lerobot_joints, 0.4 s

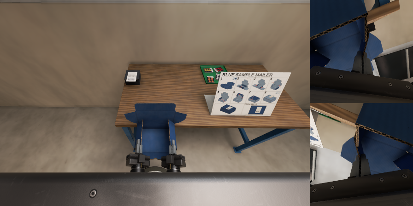R joints -21 9 -66 104 69 12 -36, 314 -96 77, 100 -6 -7, 1 84 -55, 2. L joints -20 9 -67 104 68 10 -36, 318 86 76, 100 4 -8, 1 84 54, 2. Torso joints 845. Base. Head 0 54. Camera 122 0 711, 59 0 -81, 0 -100 0
{"right_j1.pos": -21.0, "right_j2.pos": 9.5, "right_j3.pos": -65.8, "right_j4.pos": 104.3, "right_j5.pos": 68.7, "right_j6.pos": 11.5, "right_j7.pos": -36.0, "right_grip.pos": 2, "left_j1.pos": -20.0, "left_j2.pos": 9.1, "left_j3.pos": -66.7, "left_j4.pos": 103.8, "left_j5.pos": 68.5, "left_j6.pos": 10.3, "left_j7.pos": -36.0, "left_grip.pos": 2, "t1.pos": 845.0, "forward.pos": 0.0, "left.pos": 0.0, "turn_left.pos": 0.0, "pan.pos": -0.1, "tilt.pos": 54.1}

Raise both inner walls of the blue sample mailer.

{"right_j1.pos": -20.4, "right_j2.pos": 5.1, "right_j3.pos": -64.6, "right_j4.pos": 96.2, "right_j5.pos": 69.3, "right_j6.pos": 15.5, "right_j7.pos": -55.7, "right_grip.pos": 0, "left_j1.pos": -19.8, "left_j2.pos": 4.5, "left_j3.pos": -65.6, "left_j4.pos": 95.9, "left_j5.pos": 69.2, "left_j6.pos": 14.4, "left_j7.pos": -56.6, "left_grip.pos": 0, "t1.pos": 845.0, "forward.pos": 0.1, "left.pos": 0.0, "turn_left.pos": 0.0, "pan.pos": -0.2, "tilt.pos": 54.1}
